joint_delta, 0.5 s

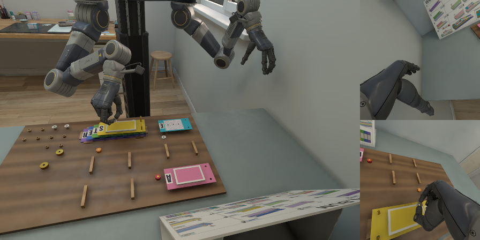R joints 52 45 -77 118 9 -113 85, 451 -243 882, 10 8 -99, 62 -79 0, 3, tips 17 33 106, 19 58 109, 7 44 69, -10 41 61, -22 40 55. L joints 48 58 -30 106 38 -111 13, 495 337 1033, 4 1 -100, -99 -10 -4, 96, tips 15 12 123, 21 -106 124, 4 -106 125, -13 -107 122, -28 -104 102. Torso joints 527. Base. Camera 1000 -305 1311, -67 41 -62, 47 88 8

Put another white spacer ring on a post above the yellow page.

R314536540421513497552497t500501499i500497498m500500500r500500500l500500500 L500501501501501499500500t500500500 B500500500
